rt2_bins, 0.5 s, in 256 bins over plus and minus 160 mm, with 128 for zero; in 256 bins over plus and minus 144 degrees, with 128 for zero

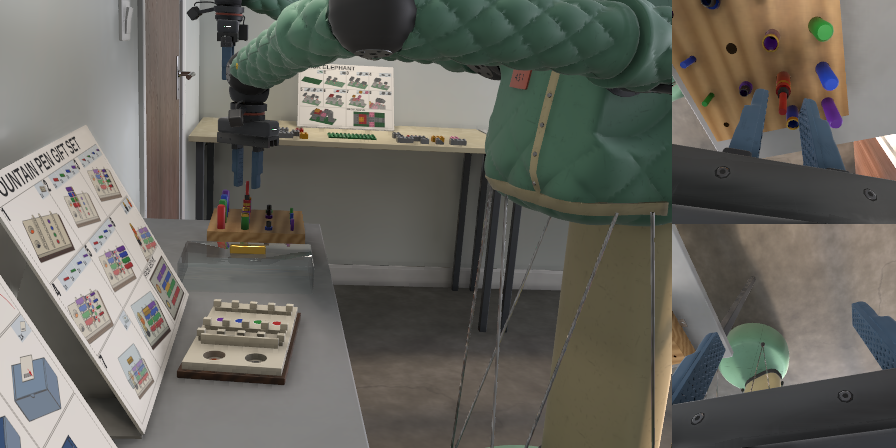R 551 -633 305, 0 0 -100, -34 -94 0, 110. L 621 -265 123, 0 0 -100, 67 -74 0, 28. Camera 1089 1123 422, -42 -87 -25, -91 42 5

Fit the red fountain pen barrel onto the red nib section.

0 128 128 128 128 128 128 0 160 159 148 128 128 128 190
